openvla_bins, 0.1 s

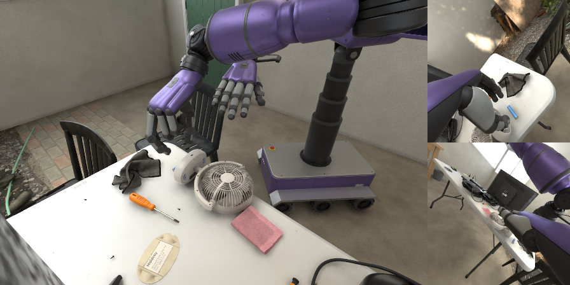R 126 -109 957, -7 95 30, -27 27 -92, 52, tips 97 182 130, 47 251 169, 7 268 178, -31 253 170, -70 215 149. L -130 -1 790, 12 89 44, 81 -35 48, 63, tips 26 -37 217, 41 -126 219, 11 -127 219, -17 -70 115, -37 -69 104. Camera 566, -2 -81 -58

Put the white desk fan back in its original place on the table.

128 128 128 128 128 128 78 128 128 128 128 128 128 128 128 128 128 128 128 128 128 128 137 124 116 130 131 132 133 128 132 128 128 124 128 128 124 128 128 128 128 128 128 128
